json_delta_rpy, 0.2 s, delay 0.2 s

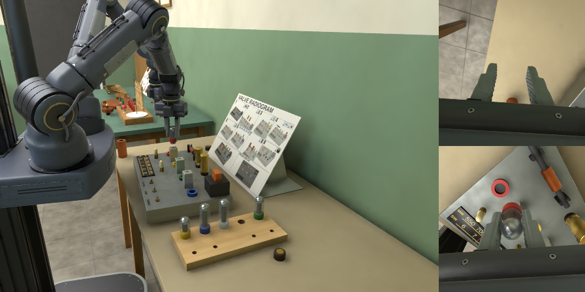R 379 160 148, 0 -1 -100, 90 -44 0, 26. L 342 422 162, 0 0 -100, 39 -92 0, 39. Base. Camera 292 -1012 538, 21 91 -35, 97 -22 1

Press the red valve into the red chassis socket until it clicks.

{"right": {"position": {"x": -1.1, "y": 2.4, "z": -8.3}, "grip": 0.15}, "left": {"position": {"x": 0.2, "y": -0.3, "z": 0.1}}}
